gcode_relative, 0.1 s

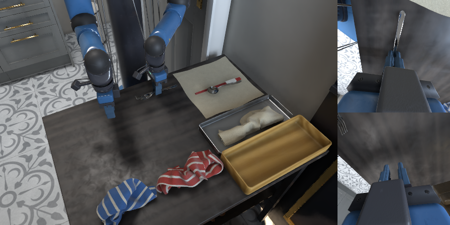R 468 -217 87, 0 0 -100, 99 -16 0, 24. L 357 -3 15, 0 0 -100, 99 11 0, 6. Base. Camera 1114 -240 790, -61 23 -76, 36 93 -1

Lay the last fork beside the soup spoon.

T2 G91 G1 X0.1 Y0.0 Z2.6 A0.0 B0.0 C0.0 S4.2
